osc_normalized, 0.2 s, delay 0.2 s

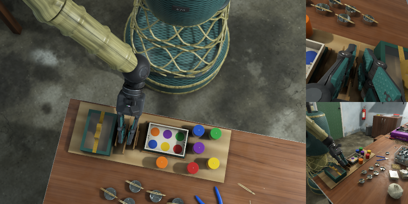R 656 -109 52, 80 -2 -61, -3 -100 0, 15. Camera 823 3 1236, -24 -4 -97, -16 99 0

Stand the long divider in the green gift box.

[0.000, 0.000, 0.000, 0.000, 0.000, 0.000, 0.99]
